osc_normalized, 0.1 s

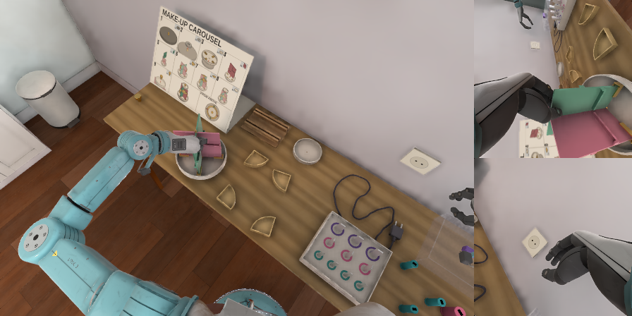R 601 -353 210, 48 13 -87, 84 22 50, 18, tips 15 30 124, 24 63 126, 6 63 126. L 511 419 183, 64 13 -75, -29 96 -8, 4, tips 14 -37 124, 24 -56 125, 6 -56 125. Base. Camera 139 121 923, 44 18 -88, 39 -92 1

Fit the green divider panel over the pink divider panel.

[0.000, 0.000, 0.000, 0.000, 0.000, 0.000, 0.62, 0.000, 0.000, 0.000, 0.000, 0.000, 0.000, 0.000, 0.000, 0.000, 0.000, 0.000, 0.059, 0.000, 0.000, 0.000, 0.80, 0.000, 0.015, 0.000, 0.000, -0.017, 0.000, 0.000, -0.017, 0.000, 0.000, 0.000, 0.000]
